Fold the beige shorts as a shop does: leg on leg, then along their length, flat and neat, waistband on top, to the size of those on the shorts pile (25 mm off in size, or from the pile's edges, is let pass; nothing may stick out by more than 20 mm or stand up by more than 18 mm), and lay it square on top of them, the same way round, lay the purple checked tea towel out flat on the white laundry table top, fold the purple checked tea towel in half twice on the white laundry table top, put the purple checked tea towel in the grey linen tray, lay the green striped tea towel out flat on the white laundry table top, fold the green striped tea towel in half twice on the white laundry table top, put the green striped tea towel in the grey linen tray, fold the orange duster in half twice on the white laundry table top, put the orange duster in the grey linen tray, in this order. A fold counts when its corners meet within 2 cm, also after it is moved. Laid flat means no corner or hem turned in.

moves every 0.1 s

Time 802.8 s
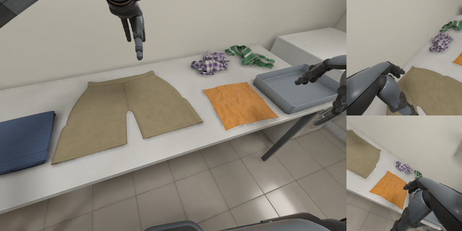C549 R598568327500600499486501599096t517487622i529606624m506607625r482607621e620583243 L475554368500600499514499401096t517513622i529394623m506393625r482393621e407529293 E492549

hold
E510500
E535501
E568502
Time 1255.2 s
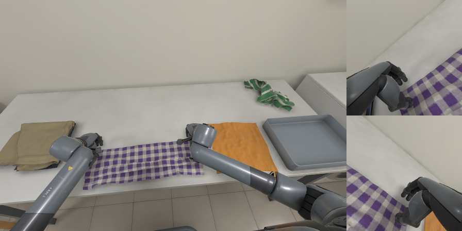C549 R522662352500600499492501600043t517517624i526576624m506577624r485577621e594609269 L412661340500600500515500401043t516483624i526424625m506423624r485423621e402612226 E493549

R504508500 L496508499
R502504500
L500501500
hold
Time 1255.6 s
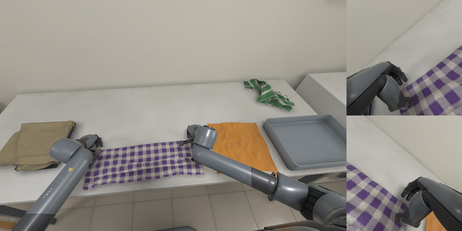C549 R523664352500600499492501600043t517517624i526576624m506577624r485577621e594608269 L411663340500600500515500401043t516483624i526424625m506423624r485423621e402612226 E493549

hold
R499502500 L500502500
R499505500 L500504500
R500505499 L499505500
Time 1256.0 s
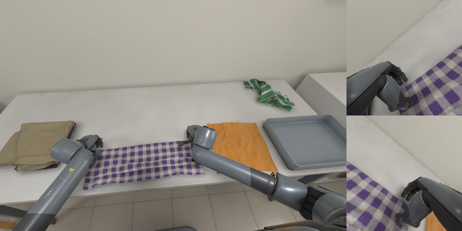C549 R523665352500600499492501600043t517517624i526576624m506577624r485577621e594609269 L411664340500600500515500401043t516483624i526424625m506423624r485423621e402612226 E493549

R500505499500500499500 L499506500
R500506499 L500506500
R500505499 L500505501
R500503499
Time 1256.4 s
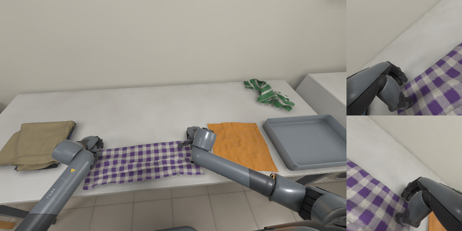C549 R523667351501600499492501600043t517517624i526576624m506577624r485577621e593609268 L411666340500600500515500401043t516483624i526424625m506423624r485423621e403613226 E493549

hold
L500500499
R500500500
hold
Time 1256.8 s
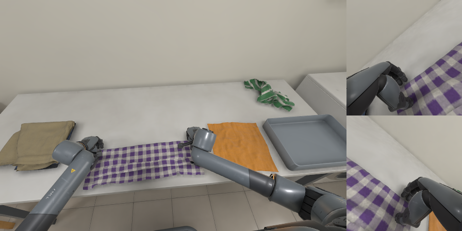C549 R523668351500600499492501600043t517517624i526576624m506577624r485577621e593609268 L411667340500600500515500401043t516483624i526424625m506423624r485423621e403613226 E493549

R500502500 L500502500
R500503500 L500503500
R500504500 L500503500
R500504500 L500503500
